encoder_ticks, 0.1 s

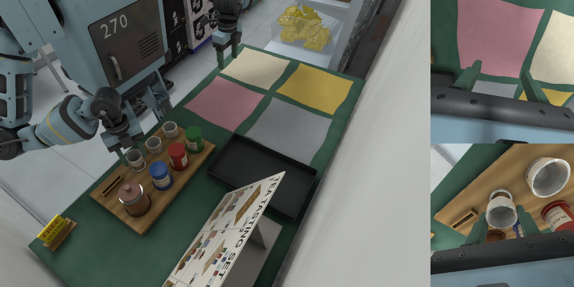R joints 5 39 -28 137 23 -105 66, 265 -249 71, 19 -7 -98, 35 94 1, 52. L joints 72 55 -76 133 75 -95 76, 304 218 186, 1 1 -100, 1 100 1, 74. Torso joints 520. Base. Camera 777 -453 729, -40 48 -78, 80 60 -4
2099,2490,1725,3610,2312,848,2804,52,2869,2673,1179,3564,2899,970,2909,74,520,0,0,2048

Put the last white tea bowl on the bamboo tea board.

2093,2490,1722,3606,2306,856,2804,48,2869,2672,1179,3563,2899,970,2909,74,520,0,0,2048
